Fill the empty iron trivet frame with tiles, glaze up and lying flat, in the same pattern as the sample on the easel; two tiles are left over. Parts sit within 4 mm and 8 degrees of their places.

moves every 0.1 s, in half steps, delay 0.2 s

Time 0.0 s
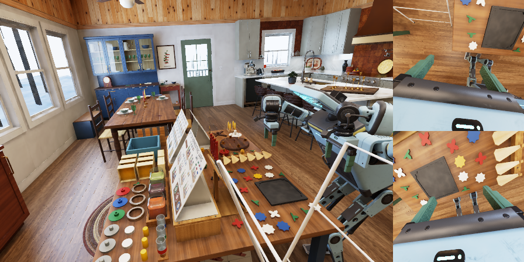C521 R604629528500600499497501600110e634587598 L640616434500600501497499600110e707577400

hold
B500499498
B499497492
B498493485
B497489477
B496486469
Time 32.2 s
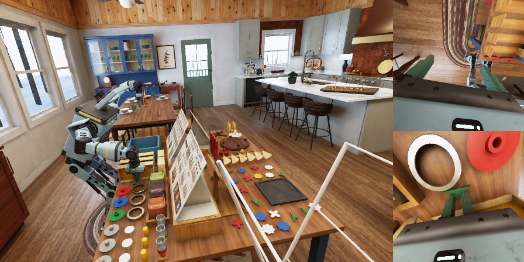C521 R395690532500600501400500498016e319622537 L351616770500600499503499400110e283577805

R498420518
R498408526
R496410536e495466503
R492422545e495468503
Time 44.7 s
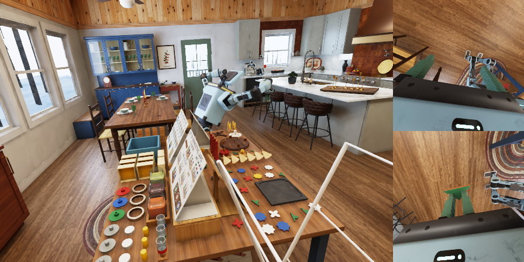C521 R698636823501600500406501466016e648601767 L601616992501600499535499406110e526577999

B523490477
B527487472
B531485468
B535484464
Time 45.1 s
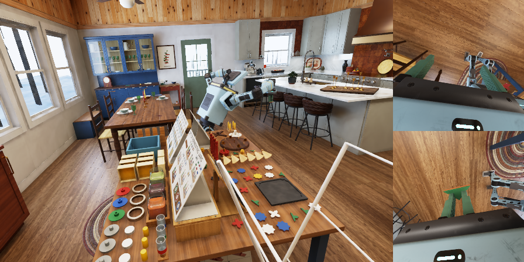C521 R704636813501600500404501472016e651601762 L617616988500600499530499404110e541577999

B539482460
B542480457
B545478453
B548476449
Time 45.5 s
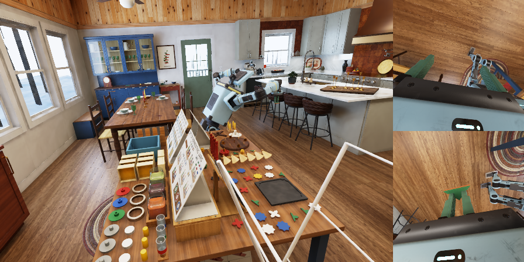C521 R714636794501600500402501483016e655601750 L648616977500600499518499402110e571577999

B552474445
B555473443
B557471441
B559470439
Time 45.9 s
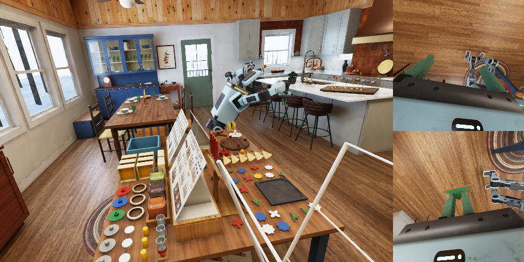C521 R723636765501600500400501499016e658601732 L687616957500600499503499400110e614577993

B560469436
B562468434
B564468433
B565467432
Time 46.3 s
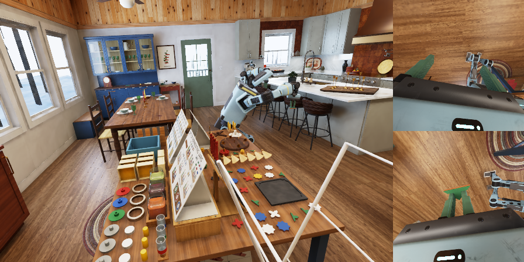C521 R729636730501600500402501518016e658601710 L730616925500600499484499401110e664577974

B565467431
B566466431
B566466431
B565466431
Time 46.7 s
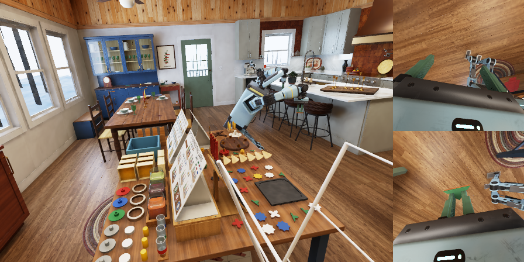C521 R727636690501600500407500538016e654601686 L769616881499600499463499407110e714577943

B565467431
B565467432
B563468434
B562469435
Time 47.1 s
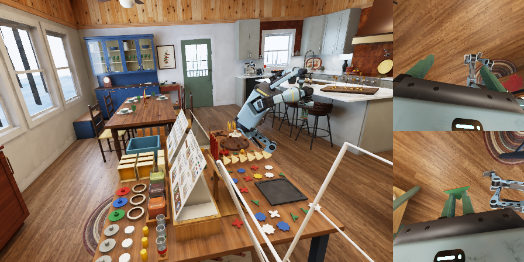C521 R717636652501600500417501556016e644601662 L798616829499600499445499417110e758577902

B560470437
B558471439
B556472441
B553473444
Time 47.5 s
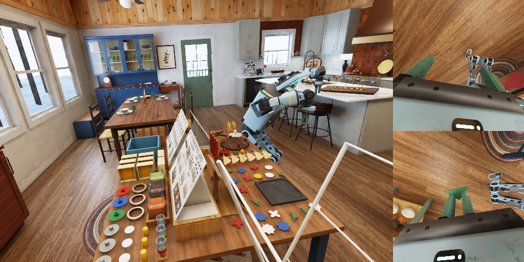C521 R701636618501600500430500571016e631601643 L814616777499600500429499429110e790577855

B550475447
B547477451
B544479454
B541481458
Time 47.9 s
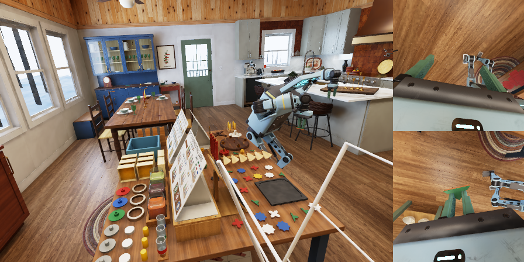C521 R681636593501600500443500582016e616601629 L820616730499600500419499442110e809577810

B537483462
B533484466
B529486470
B525489474
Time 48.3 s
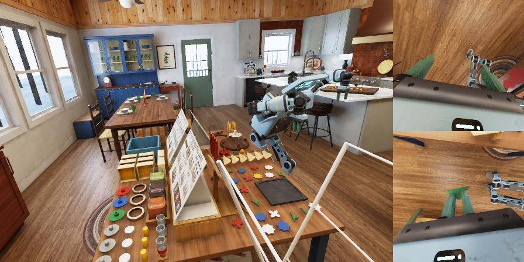C521 R665636576500600500454500589016e604601620 L819616695499600500412499453110e819577775

B520491479
B516493484
B511495489
B506497493
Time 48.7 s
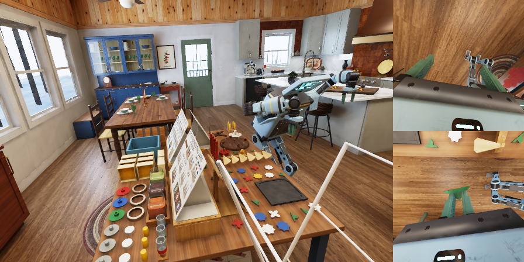C521 R654636568500600500460500592016e596601615 L817616674499600500409499459110e823577752

hold
hold
hold
hold
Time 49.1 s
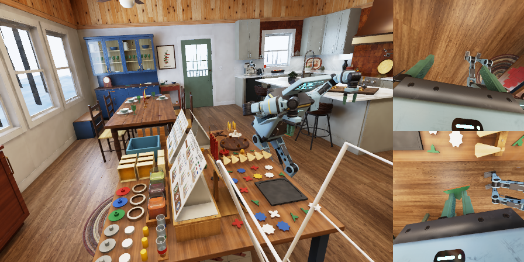C521 R651636566500600500462500592016e593601614 L816616670499600500408499461110e823577745

hold
hold
B503502496
B508505490
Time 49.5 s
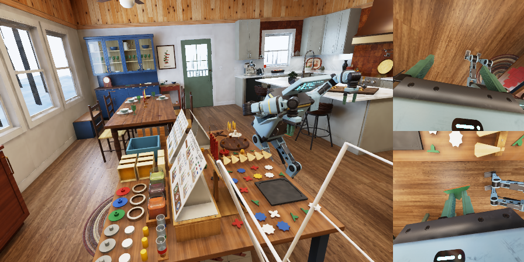C521 R651636566500600500462500592016e593601614 L816616670499600500408499461110e823577745

B513508483
B518510477
B522512471
B527515465
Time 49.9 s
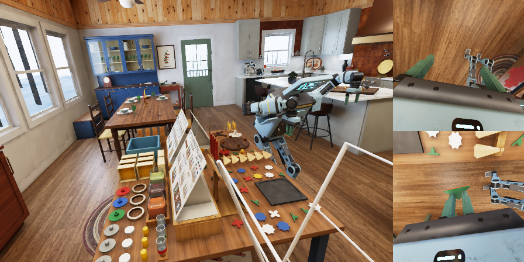C521 R649636565500600500465501594016e593601615 L818616663499600500407499464110e827577740

B532518459
B536520454
B540521449
B544523444
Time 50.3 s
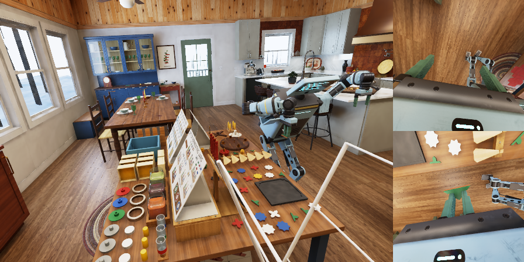C521 R643636562501600499476501597016e593601617 L822616641499600500403499475110e839577718

B547525440
B551527435
B554528431
B557529428
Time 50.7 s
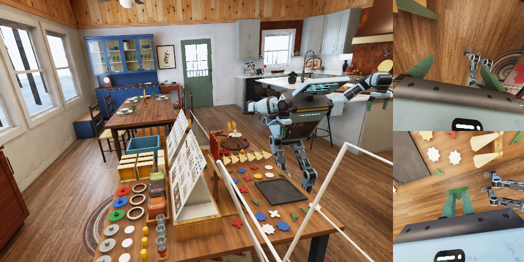C521 R634636559500600499493501600016e594601621 L823616605499600500400499492110e853577679

B559530425
B561531422
B563532421
B564533419
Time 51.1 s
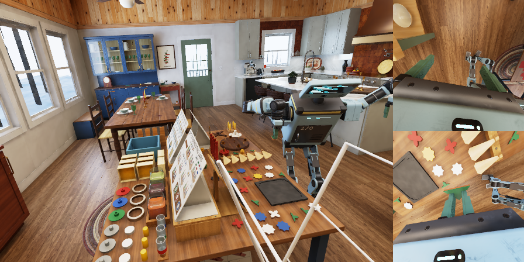C521 R621636557500600499516501599016e596601627 L816616560499600500401499515110e861577627

B565533418
B566533417
B566533417
B566533417
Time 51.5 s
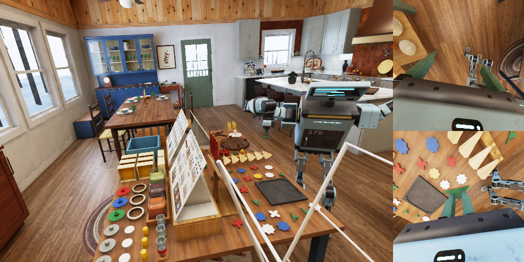C521 R607636558500600499540501592016e600601632 L796616513499600500408499539110e857577567

B565533418
B564532419
B562531421
B560531423
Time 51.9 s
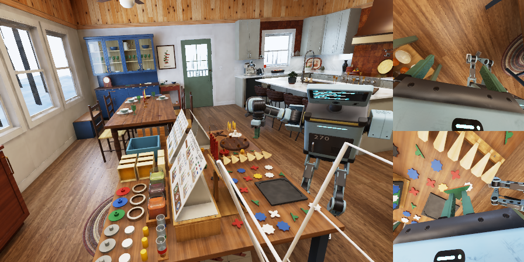C521 R593636562500600499561501579016e605601636 L765616471499600501420499560110e837577509

B558530426
B556529429
B553527434
B550526437
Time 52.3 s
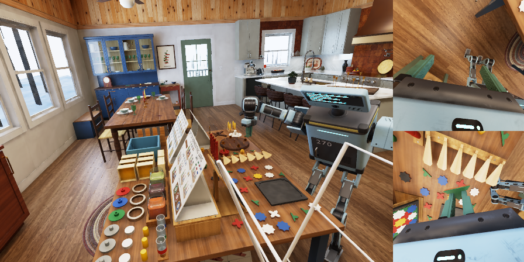C521 R582636570500600499578501563016e610601639 L728616442499600501436499577110e806577461

B546524441
B542523446
B538521451
B533518457
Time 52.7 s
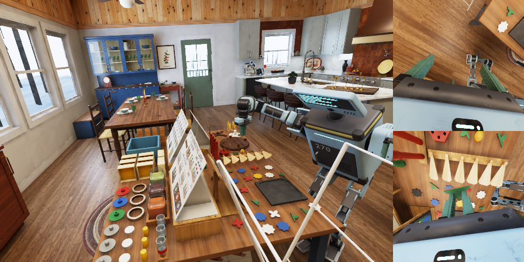C521 R573636578500600500588500547016e615601640 L693616424500600501452499588110e773577427

B529516462
B525514468
B520512473
B515509479
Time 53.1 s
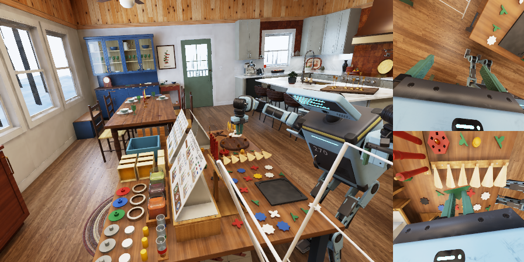C521 R569636584500600500594500535016e618601640 L668616416500600501464499593110e746577408

B511506486
B506503493
hold
hold
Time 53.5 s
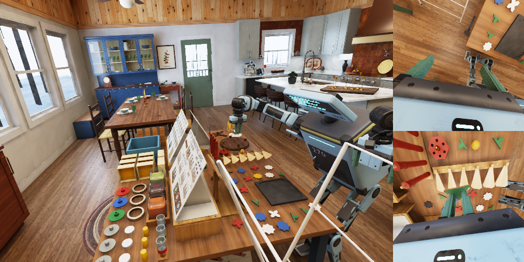C521 R567636587500600500595500530016e620601640 L657616414500600501469499595110e732577400

hold
hold
hold
hold
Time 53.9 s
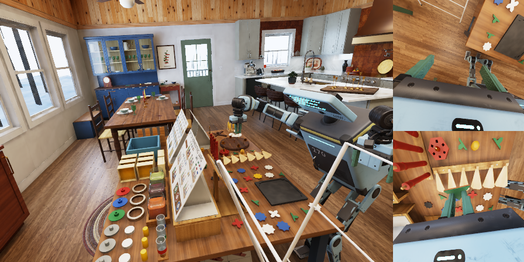C521 R568636587500600500595501530016e620601640 L657616414500600501469499595110e732577400

hold
R507508485
R514520466500502500500
R523532446
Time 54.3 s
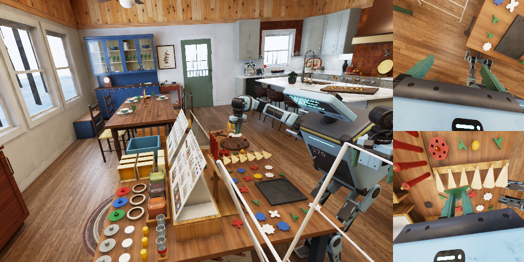C521 R568636587500600500595501530016e620601640 L657616414500600501469499595110e732577400

R529542429500504500500
R533550419
R536550416500504500500e474494463
R536550416498504500500e473490457
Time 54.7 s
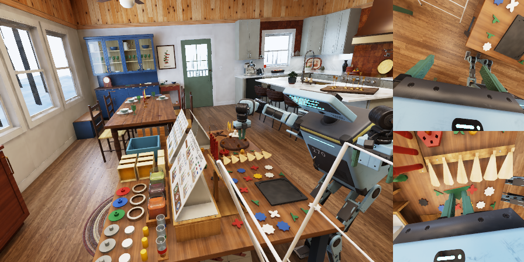C521 R573644574499600500596500528016e617602637 L657616414500600501469499595110e732577400

R536550416498504500500
R536552416500504500500
R534550413500504500500
R534550415498504500500e468502435
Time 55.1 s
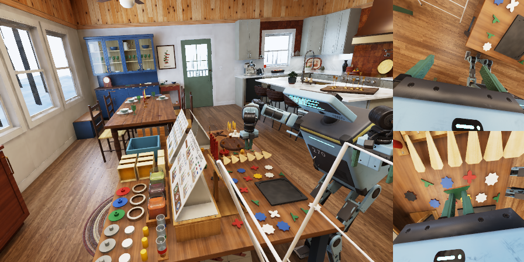C521 R581655555500600500597500525016e611601628 L657616414500600501469499595110e731577400

R536550416498504500500e471498430
R536550416500504500500
R534550415500504500500
R534550415498504500500
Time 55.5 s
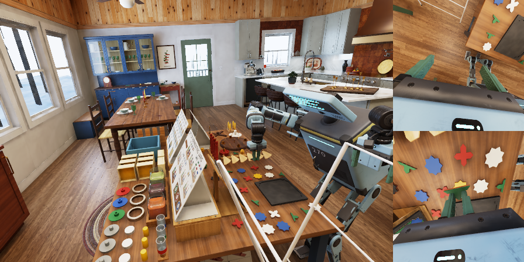C521 R588666536500600500598500522016e603601613 L657616414500600501469499595110e731577400

R533548419498504502500
R528544431500504502500
R523540446e492514437
R514532466e496508462
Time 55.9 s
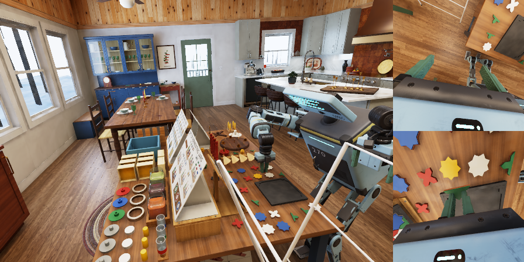C521 R596677518500600500598500519016e598604595 L657616414500600501469499595110e731577400

R506524483
R503514495
R500504498
hold
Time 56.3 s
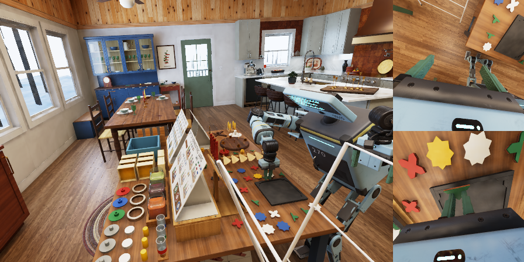C521 R598684512500600500598500518016e597607586 L657616414500600501469499595110e731577400

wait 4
R503506497500502500500
R504514493
R502514490
R497508493
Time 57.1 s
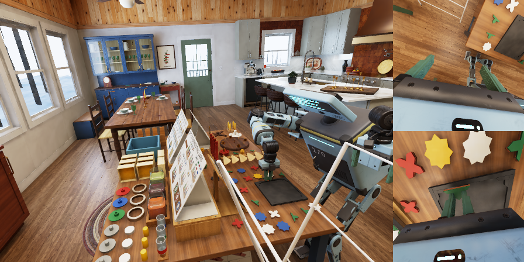C521 R599685511500600500598500517016e597607585 L657616414500600501469499595110e732577400

R497508497
R500510500
R500514500
R500518500
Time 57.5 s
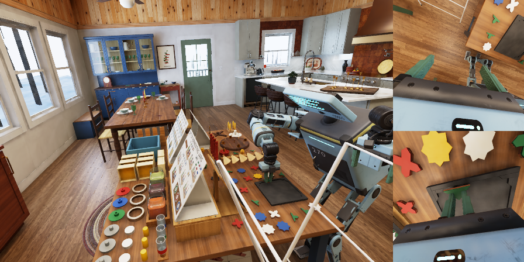C521 R598687510500600500599500517016e596609583 L657616414500600501469499595110e732577400

R500512500
hold
hold
R502500498
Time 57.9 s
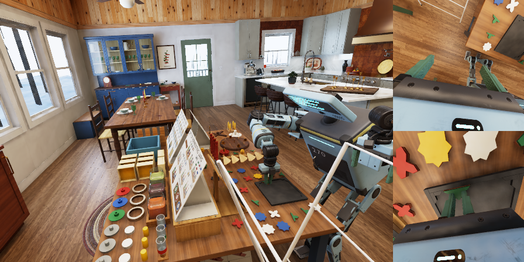C521 R598690510500600500599500517016e596611583 L657616414500600501469499595110e732577400

R503500497
hold
R500500498500500500510
R500500500500500500505
hold
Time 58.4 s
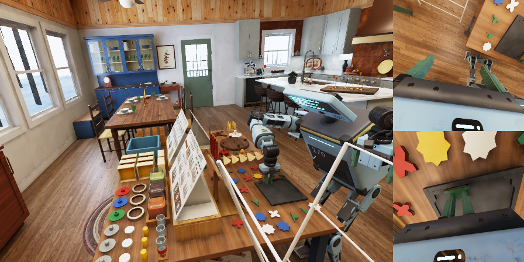C521 R599690509500600500599500517019e596611582 L657616414500600501469499595110e732577400

hold
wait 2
R503480503
R512462511500500500517
R538464533500502500500
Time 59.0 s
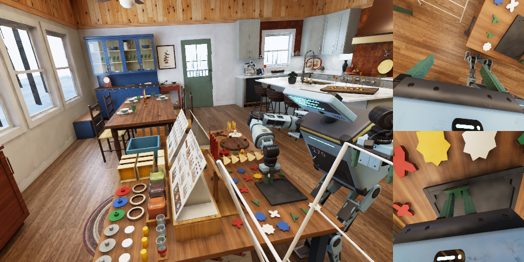C521 R599690509500600500599500517021e596611582 L657616414500600501469499595110e732577400

R567476558500506498500e508468553
R580486572500506498500
R583492575500506500500
R577496569
